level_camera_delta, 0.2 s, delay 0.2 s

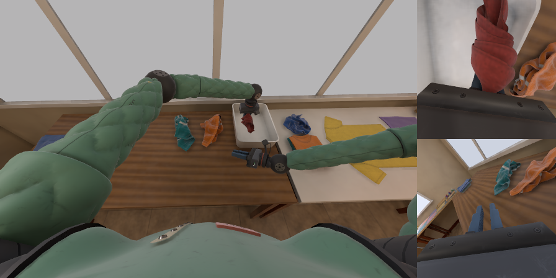R 132 609 374, -88 23 41, 47 40 79, 15. L 247 662 671, 0 100 0, -100 0 -3, 14. Base. Head 0 52. Camera 794, 0 79 61, 100 0 0

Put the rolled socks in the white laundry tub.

R500500500 L496533492500500500496 B500500500 E500499
